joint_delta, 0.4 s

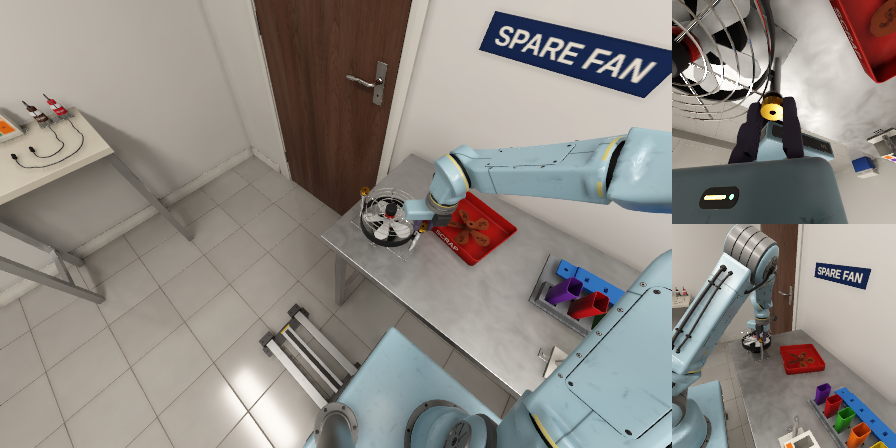R joints -1 37 53 112 -54 59 -165, 416 290 133, 0 0 -100, 69 -72 0, 24. Torso joints 484. Camera -8 233 660, 42 38 -83, 67 -74 0

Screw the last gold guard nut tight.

R446456413516588449904477
